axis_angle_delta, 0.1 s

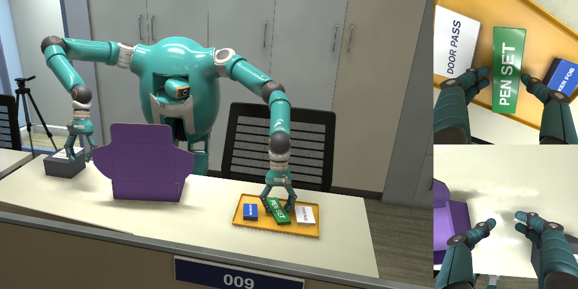R 563 -237 131, 34 3 -94, 0 -100 -3, 32, tips 0 -25 145, 12 24 147, -12 24 147. L 602 498 23, 13 5 -99, 35 -94 0, 53, tips 0 35 146, 12 -35 147, -12 -36 147. Base. Camera 1747 441 762, -90 -13 -41, -15 99 2

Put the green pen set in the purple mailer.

right position: 0.0 0.0 0.0; gripper: 3.3; thumb: 0.0 0.0 0.0; index: 0.0 0.0 0.0; middle: 0.0 0.0 0.0
left position: 0.0 -0.1 -0.1; rotation: -1.00 -0.03 0.06 0.2; gripper: 4.4; thumb: 0.0 -0.5 0.0; index: 0.0 0.5 0.0; middle: 0.0 0.4 0.0
base: 0.0 0.0 0.0
